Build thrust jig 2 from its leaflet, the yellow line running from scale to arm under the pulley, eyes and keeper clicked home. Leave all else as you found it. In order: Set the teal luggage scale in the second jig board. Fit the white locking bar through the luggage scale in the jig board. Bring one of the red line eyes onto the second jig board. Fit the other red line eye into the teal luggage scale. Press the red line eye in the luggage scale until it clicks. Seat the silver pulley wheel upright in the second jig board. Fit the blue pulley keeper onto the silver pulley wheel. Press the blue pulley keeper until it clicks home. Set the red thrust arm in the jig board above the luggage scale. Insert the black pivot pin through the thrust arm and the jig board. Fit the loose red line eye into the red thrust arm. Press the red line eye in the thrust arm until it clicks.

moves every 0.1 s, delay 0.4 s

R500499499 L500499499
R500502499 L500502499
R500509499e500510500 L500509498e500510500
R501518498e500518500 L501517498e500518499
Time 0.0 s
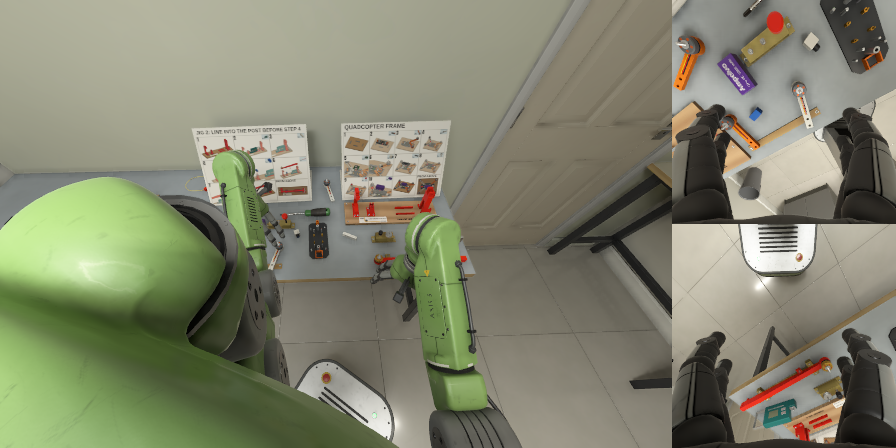C554 R542654308500600500416500554126t518426647i518574647m482574647r482426647e546612234 L438660361500600500584500446126t518574647i518426647m482426647r482574647e458620290 E533554

R501522498e500522500 L501521499e500522500
R500519499e500521500 L501519499e500520501
R500513499e500515501 L500513499e500515500
hold
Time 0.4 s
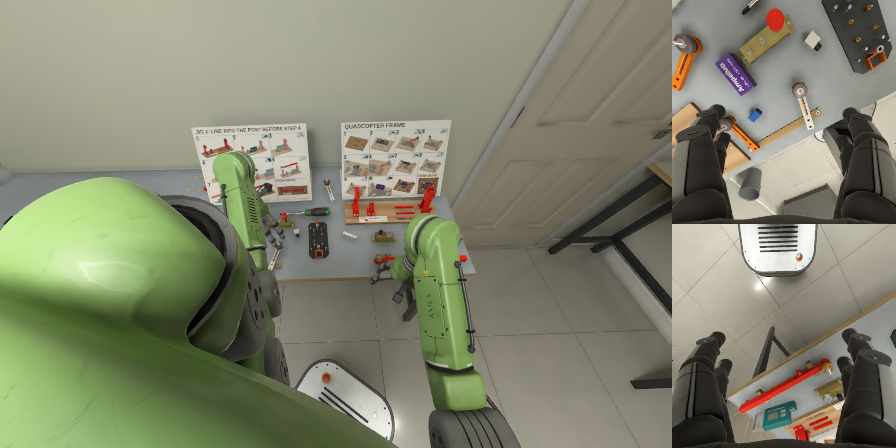C554 R542655308500600500416500554126t518426647i518574647m482574647r482426647e546613234 L438661361500600500584500446126t518574647i518426647m482426647r482574647e458620290 E533554

hold
hold
hold
hold
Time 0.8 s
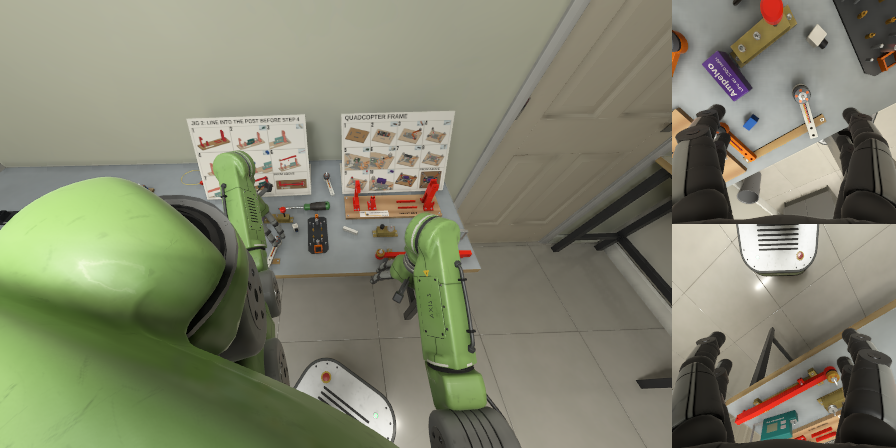C554 R542654308500600500416500554126t518426647i518574647m482574647r482426647e546612234 L438660361500600500584500446126t518574647i518426647m482426647r482574647e458620290 E533554

E494500
E473500
E441500
E410500
E391500
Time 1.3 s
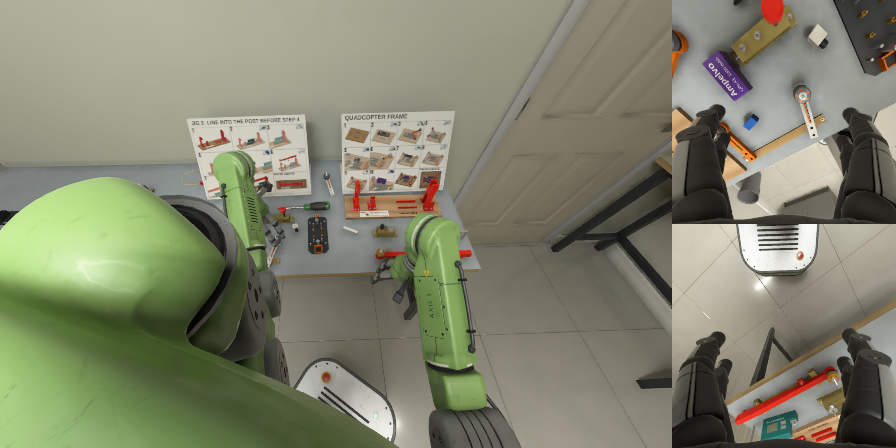C554 R542654308500600500416500554126t518426647i518574647m482574647r482426647e546613234 L438660361500600500584500446126t518574647i518426647m482426647r482574647e458620290 E533554

E393500
E415500
hold
R501500499
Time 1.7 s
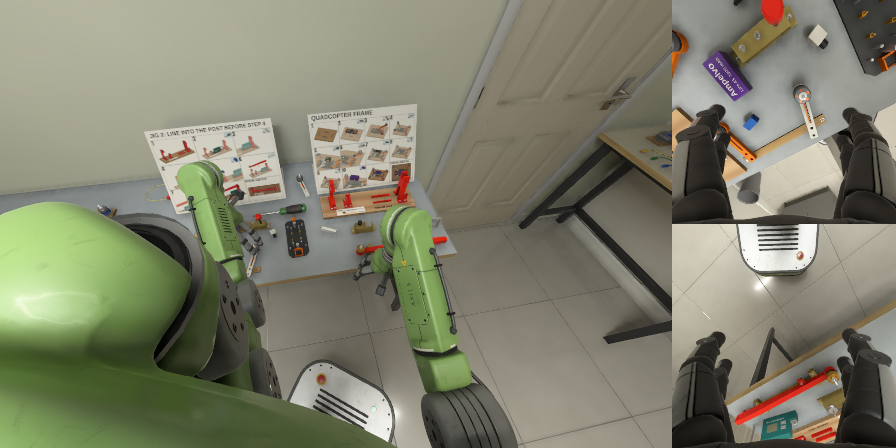C554 R527654315500600500407500538126t518426647i518574647m482574647r482426647e545613243 L415660348500600500593500462126t518574647i518426647m482426647r482574647e447620282 E522554

hold
hold
hold
hold
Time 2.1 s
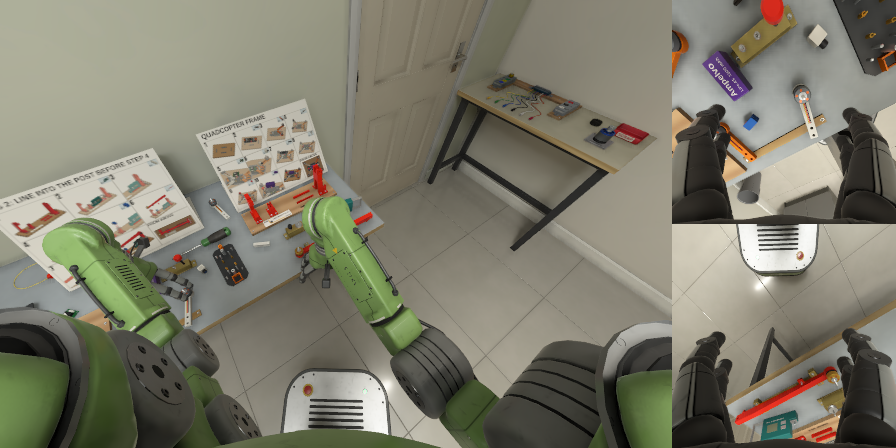C554 R493654319500600500400500500126t518426647i518574647m482574647r482426647e536613259 L376660307500600500600500500126t518574647i518426647m482426647r482574647e432620258 E500554

hold
Rt500504500i500496500m500496500r500504500 L501498499t500495500i500505500m500505500r500495500
R501499499t500510500i500490500m500490500r500510500 L501497499t500490500i500510500m500510500r500490500
Rt500512500i500488500m500488500r500512500 L501497499t500488500i500512500m500512500r500488500
Rt500510500i500489500m500489500r500511500 Lt500490500i500511500m500511500r500489500
Rt500507500i500489500m500489500r500511500 Lt500493500i500511500m500511500r500489500
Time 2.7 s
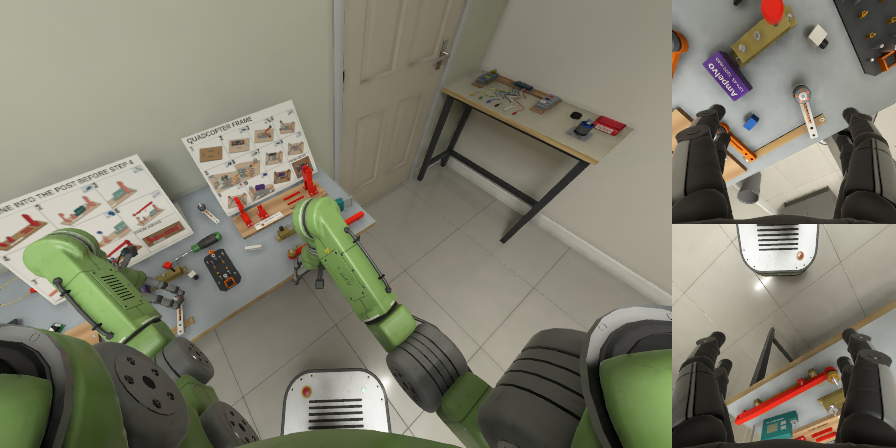C554 R490654319500600500400500497126t518426647i518574647m482574647r482426647e536613260 L374660303500600500600500503126t518574647i518426647m482426647r482574647e431620256 E498554

Rt500505500i500489500m500489500r500511500 Lt500495500i500511500m500511500r500489500
Rt500505500i500489500m500489500r500511500 Lt500495500i500511500m500511500r500489500
Rt500506500i500489500m500489500r500511500 Lt500494500i500511500m500511500r500489500
R501499498t500507500i500489500m500489500r500511500 L502498499t500493500i500511500m500511500r500489500
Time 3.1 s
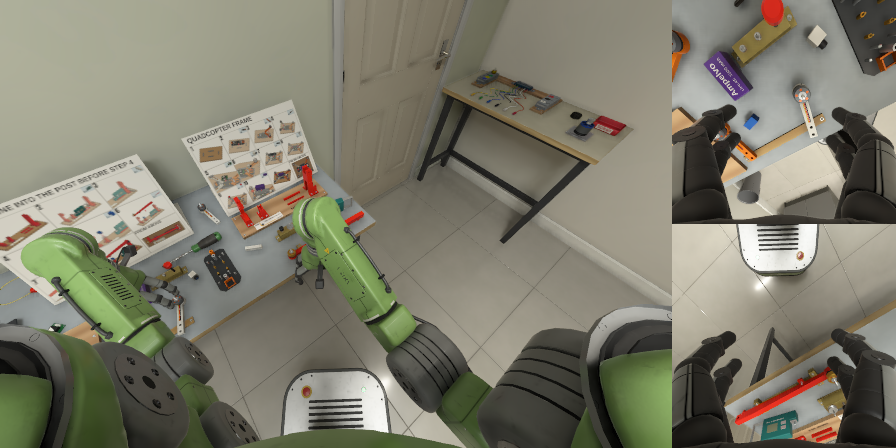C554 R490654319500600500400500497103t518440647i518559647m482559647r482441647e536613260 L374660303500600500600500503102t518559647i518441647m482441647r482559647e431620256 E498554

R502499498t500508500i500489500m500489500r500511500 L502498498t500492500i500511500m500511500r500489500
Rt500509500i500489500m500489500r500511500 Lt500491500i500512500m500512500r500488500
Rt500509500i500488500m500488500r500512500 Lt500491500i500512500m500512500r500488500
Rt500509500i500488500m500488500r500512500 Lt500491500i500512500m500512500r500488500
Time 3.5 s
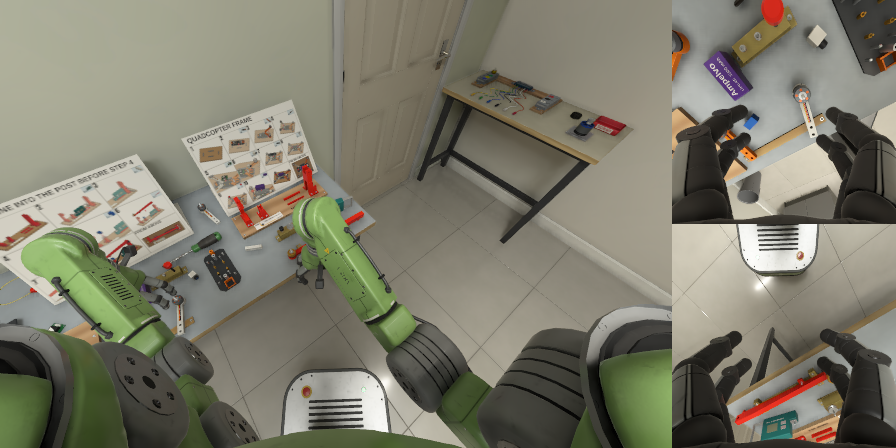C554 R490654319500600500400500497085t518446647i518547647m482547647r482453647e536613260 L374660303500600500600500503085t518554647i518453647m482453647r482547647e431620256 E498554

Rt500509500i500494500m500494500r500506500 Lt500491500i500512500m500512500r500488500
Rt500511500i500494500m500494500r500506500 Lt500488500i500506500m500506500r500494500
Rt500512499 Lt500488500i500506500m500506500r500494500 B501500504
Rt500504499i500492498m500492498r500508498 Lt500488500 B503500513
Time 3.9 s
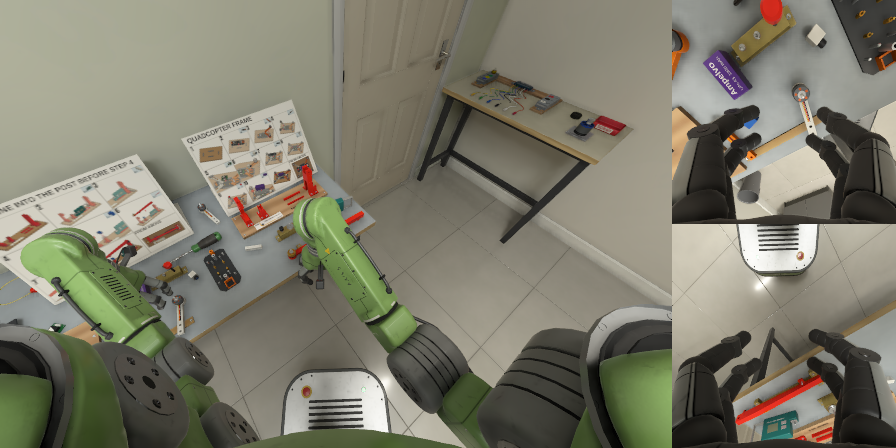C554 R491654319500600500400500497061t518457647i518534647m482534647r482466647e536613260 L374659303500600500600500503060t518543647i518466647m482466647r482534647e431619256 E498554

Rt500514496i500477492m500477492r500523492 Lt500496499i500510498m500510498r500490498 B506501527
Rt500503500i500500499m500500499r500500499 Lt500487495i500522492m500522492r500478492 B509502541
Rt500508499i500493498m500493498r500507498 Lt500496499i500503499m500503499r500497499 B512503553
Rt500497502i500512504m500512504r500488504 Lt500499501i500493502m500493502r500507502 B514503562
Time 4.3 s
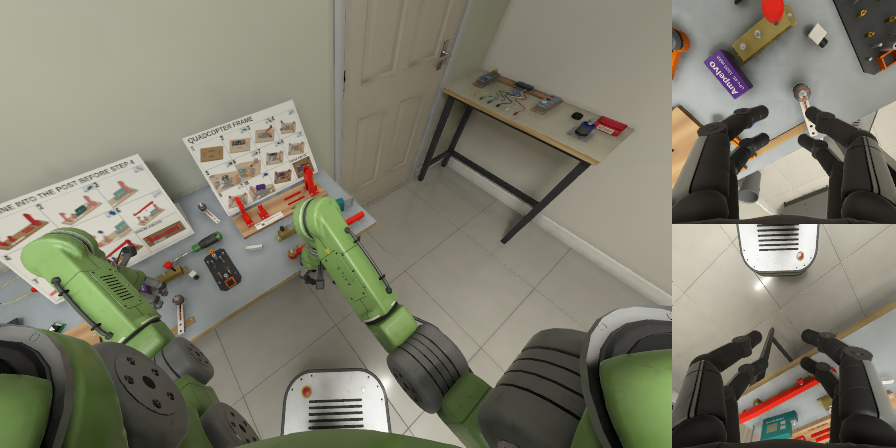C554 R491654319500600500400500497040t518471646i518526647m482526647r482474647e536613260 L374659303500600500600500503035t518528647i518476647m482476647r482524647e431620256 E498554

Li500487504m500487504r500513504 B516503569
B517503575
B517504578
B517504578
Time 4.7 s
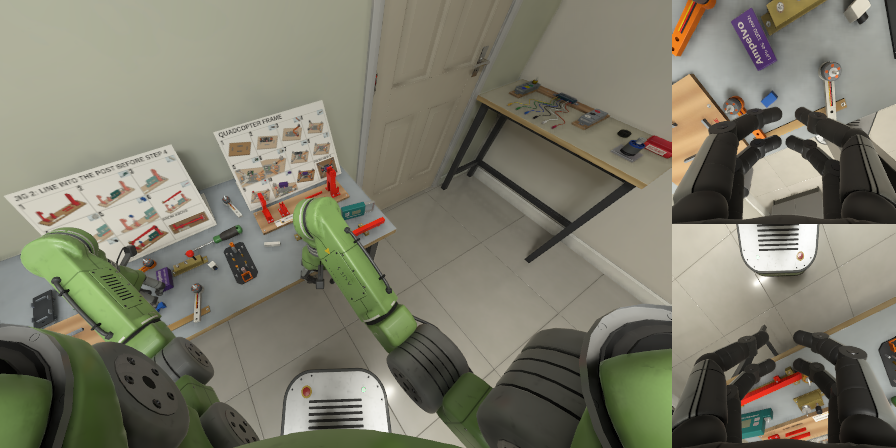C554 R491654319500600500400500497025t518477645i518518644m482518644r482482644e537613259 L374659303500600500600500503016t518520645i518488643m482488643r482512643e432619257 E498554

B517504575
B516503570
B514503562
B512502552
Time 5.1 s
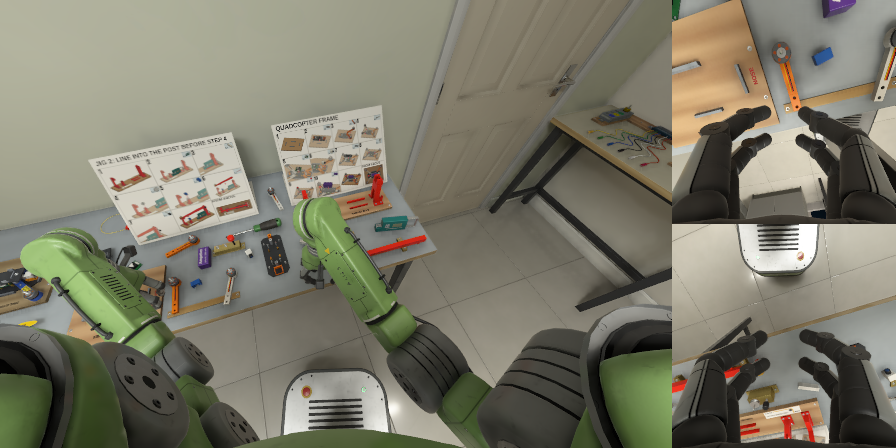C554 R491654318500600500400500497036t518474647i518526647m482526647r482474647e537612258 L374659303500600500600500503029t518523647i518478647m482478647r482523647e432619257 E498554

B509502541
B506501528
B503501514
hold
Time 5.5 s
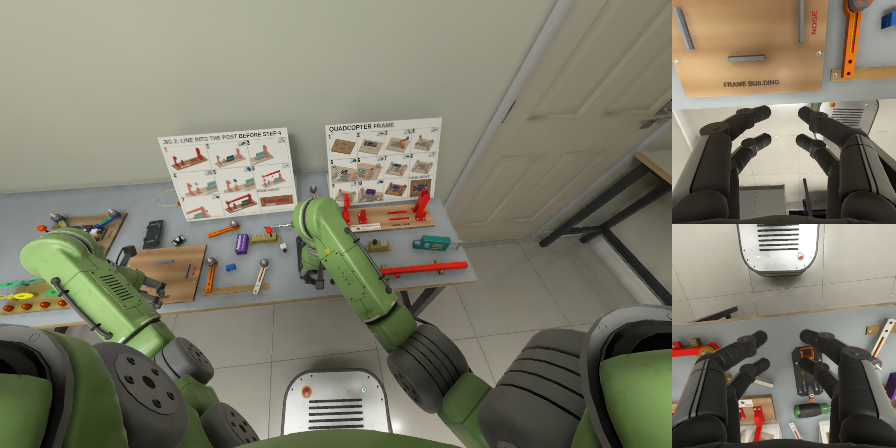C554 R491654318500600500400500497036t518474647i518526647m482526647r482474647e536612259 L375660303500600500600500503030t518523647i518477647m482477647r482523647e431619256 E498554

hold
hold
hold
hold
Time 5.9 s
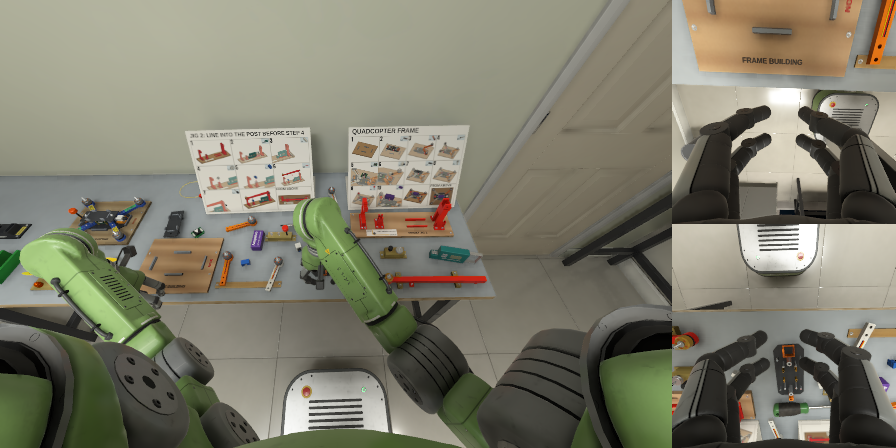C554 R491654318500600500400500497036t518474647i518526647m482526647r482474647e536612259 L375659303500600500600500503030t518523647i518477647m482477647r482523647e431619256 E498554

R510500502500505500500
R522500505500510500500
R537501509500517500500
R548501512500523500500
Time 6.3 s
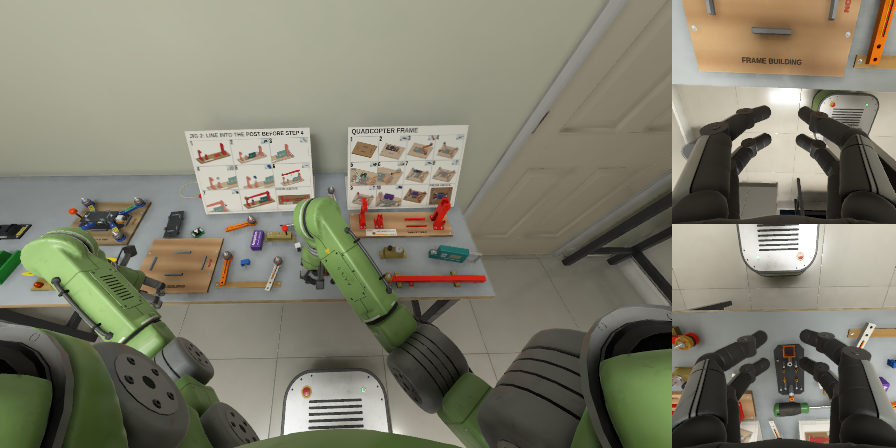C554 R491654319500600500400500497036t518474647i518526647m482526647r482474647e536613260 L374659303500600500600500503030t518523647i518477647m482477647r482523647e431619256 E498554

R557502515500527500500
R561503517500530500500
R563503517500531499500
R563503517501530499500
